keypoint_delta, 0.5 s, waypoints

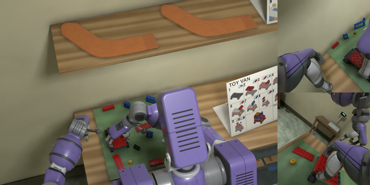R -92 1502 813, 0 100 2, -95 1 -31, 59, tips 15 10 125, 24 83 125, 6 84 125, -10 43 56. L -246 1469 854, 0 100 0, 11 0 -99, 74, tips 15 -2 124, 24 -92 125, 6 -91 125, -10 -40 66. Base. Camera 2361, 0 81 59, 100 0 0

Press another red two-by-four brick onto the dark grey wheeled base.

R499513502487499495515499504t501515499i499493500m500493499r500500500 L500500500501500496500500505t500500501i500500500m500499500r500500500
